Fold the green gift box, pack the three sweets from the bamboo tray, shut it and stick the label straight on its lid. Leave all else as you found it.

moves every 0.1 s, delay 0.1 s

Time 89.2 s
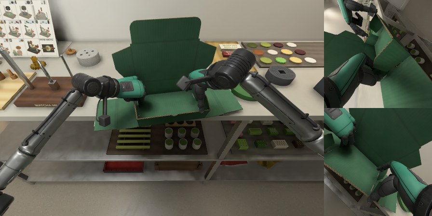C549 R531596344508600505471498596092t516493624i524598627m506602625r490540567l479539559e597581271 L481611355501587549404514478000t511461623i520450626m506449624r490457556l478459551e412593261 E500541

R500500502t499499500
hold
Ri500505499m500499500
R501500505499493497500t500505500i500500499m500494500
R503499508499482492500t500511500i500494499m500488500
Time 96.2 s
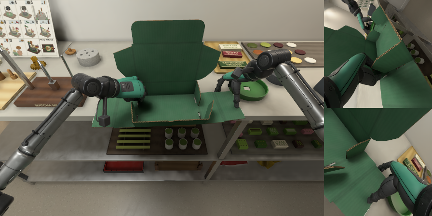C549 R568613359505599488463513592096t515492624i524602625m506603625r490540566l478539560e600582266 L481611354502587549403514478000t510461623i520450625m506448624r490457556l478459551e412593261 E500541

R500503482498506500500m500497500
R499502480499506500500
R495498469499508500500m500497500
R492493457498511500500
R491489450498513500500i500497501m500500501
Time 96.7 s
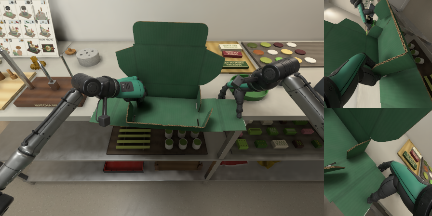C549 R566612344503599487477513596094t515492624i524602625m506600625r490540566l478539560e607584255 L481611354502587549403514478000t509461623i520452625m506448625r490457556l478459551e412593261 E500541

R493489453500511500500m500501500
R504492469505499503500m500502500
R515496487511486506500i500499501
R523499500514479508500i500502500
R526499505515477508500e512490464
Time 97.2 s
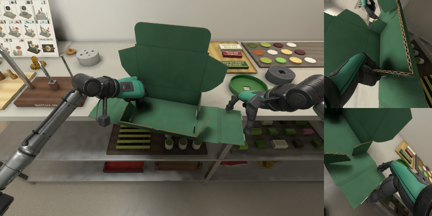C549 R569608330496600500469498595095t515492624i524601626m506602625r490540566l478539560e617580235 L481611354502587549403514478000t509461623i520452625m506448625r490457556l478459551e412593261 E500541

R528499506516477508500e504497470
R528500506516478508500e499503477
R526503503516479508500e493510484
R522506500517481509500
R517514491517489514500
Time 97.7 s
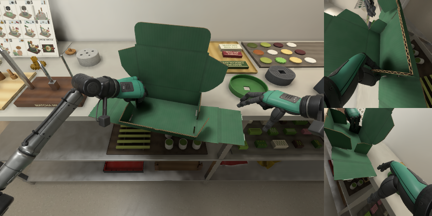C549 R581608332479595522440469574095t515492624i524602626m506602625r490540566l478539560e617581225 L481612354502587549403514478000t509461623i520452625m506448625r490457556l478459551e412593261 E500541

R512522483516498520500
R509528477515502523500
R506530475515503524500
R505531475515503524500
R503530477514503522500
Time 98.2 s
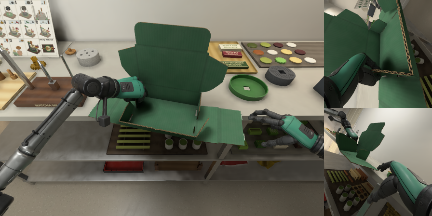C549 R586619322447570547458430557095t515492624i524602626m506602625r490540566l478539560e597598212 L481612354502587549403514478000t509461623i520452625m506448625r490457556l478459551e412593261 E500541

R501519487509502514500
R499507497
hold
hold
R499501502500499500500
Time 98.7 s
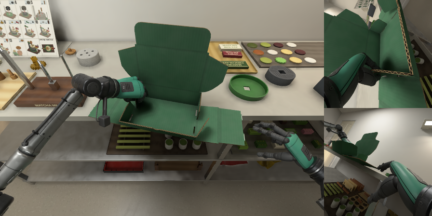C549 R587624317437555556473418550095t515492624i524602626m506602625r490540566l478539560e586604210 L481612354502587549403514478000t509461623i520452625m506448625r490457556l478459551e412593261 E500541

hold
hold
R497497485494495491500
R494493469489491483500
R491491462487488479500
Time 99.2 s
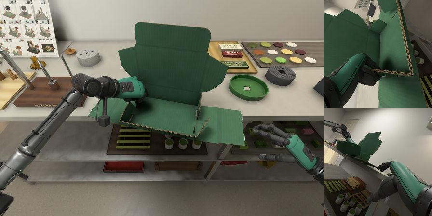C549 R586624310441565547460425553095t515492624i524602626m506602625r490540566l478539560e590600204 L481612354502587549403514478000t509461623i520452625m506448625r490457556l478459551e412593261 E500541

R490491462487488479500e525469467
R490492463487488479500e524467470
R489493465488488480500e520469475
R481496476490491485500e513478484
R472500490493494490500e508488493
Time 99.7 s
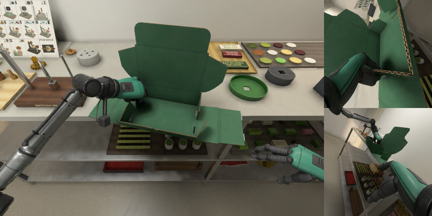C548 R580621291463590521428458555095t515492624i524602626m506602625r490540566l478539560e600585190 L481612355502587549403514478000t508461623i520452625m506448625r490457556l478459551e412593261 E500541

R464504503e504498501
R463505512499499499500
R477503518
R493501521
R504501521500498500500
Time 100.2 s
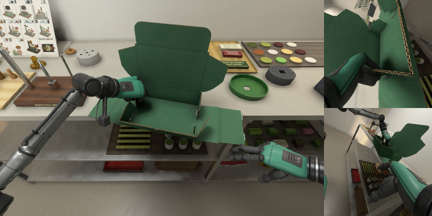C549 R567622294466593517424462554095t515492624i524602626m506602625r490540566l478539560e602585192 L481611354502587549403514478000t508461623i520452625m506448625r490457556l478459551e412593261 E500541

R509500520500496500500
R510500518500495500500
R510500518500495500500
R509501518500495500500
R509500518500496500500
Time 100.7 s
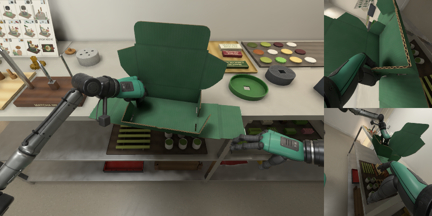C549 R571622303465593515420462547095t515492624i524602626m507602626r490540566l478539560e607587204 L481611354502587549403514478000t509461623i520452625m506448625r490457556l478459551e412593261 E500541

R509500518500496500500
R508500518500495500500
R508500519500495500500
R508500517500496500500
R505500511m499500499
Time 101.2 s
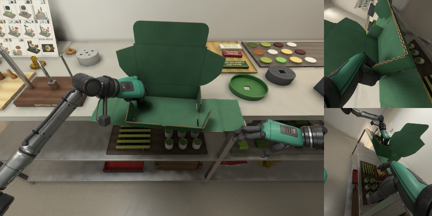C549 R576622312463592511416462539095t515492624i524602626m507602626r490540566l478539560e612587218 L481611354502587549403514478000t509460623i520451625m506448625r490457556l478459551e412593261 E500541

R502500504
R501499492499500500500m498500499
R505498484m498501500
R520497485m500501501
R534496493500501501500m501500501
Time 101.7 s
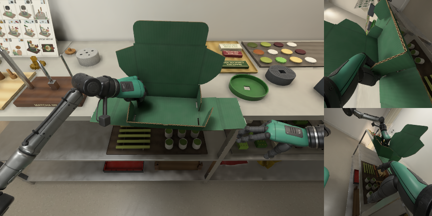C549 R580621308463592511416462539095t515492624i524602626m505602625r490540566l478539560e612586215 L481611354502587549403514478000t509460623i520451625m506448625r490457556l478459551e412593261 E500541

R532499500503505505500e499500495 L498515500
R520503504505510511500e490509492
R507506507507514516500 L498516500
R498507509509516519500 L498517500
R494508510510518520500 L498518500
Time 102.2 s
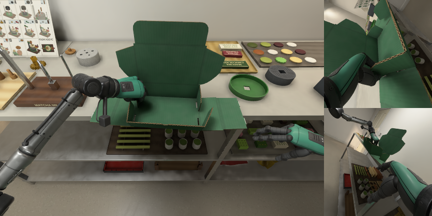C549 R589622311448580529435441548095t515492624i524602626m506602626r490540566l478539560e604592211 L481611355502587549404514478000t509460623i520451625m506448625r490457556l478459551e412593261 E500541

R493509510509518520500
R493509510509518520500 L498518500
R493509509509517519500
R495506506506511512500
R497502504
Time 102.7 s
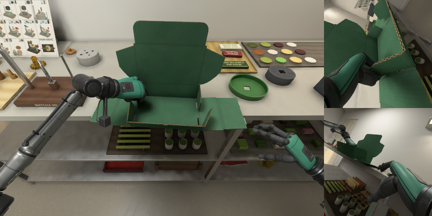C549 R585624315438555556473418550095t515492624i524602626m506602626r490540566l478539560e585603208 L481612355502587549404515478000t508460622i520451625m506448625r490457556l478459551e412593261 E500541

hold
hold
hold
R498510504
R497519506500501500500
R496523507
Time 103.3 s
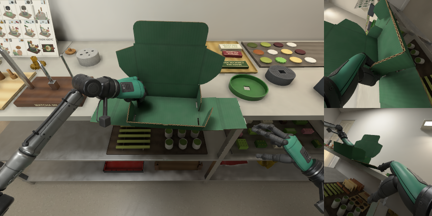C549 R585627316438554557474418550095t515492624i524602626m506602626r490540566l478539560e584604209 L481612355502587549404515478000t508460622i520451625m506448625r490457556l478459551e412593261 E500541

R495522507499501500500
R490517508
R484511509e494502502
R480505509500501499500e493501499
R479499507
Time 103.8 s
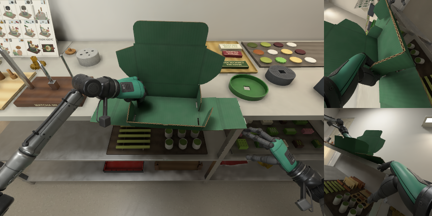C549 R581635319439554557475418551095t515492624i524602626m506602626r490540566l478539560e581606212 L481612355502587549404514478000t508460622i520451625m506448625r490457556l478459551e412593261 E500541

R485484505
R493469504500498499500
R499464506501492495500
R501467508502485490500
R502471511503479485500
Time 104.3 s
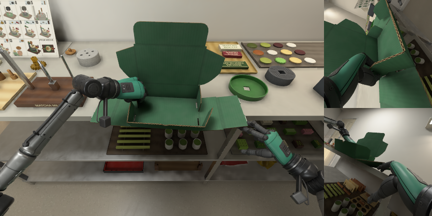C548 R574624322438557554467419548095t515492624i524602626m506602626r490540566l478539560e586604213 L481612355502587549404515478000t508460622i520451625m506448625r490457556l478459551e412593261 E500541

R501473513502476483500
R497473513494478482500e545476534
R492472512487482481500e545470533
R489472511483484480500m500501499
R488474509482486480500
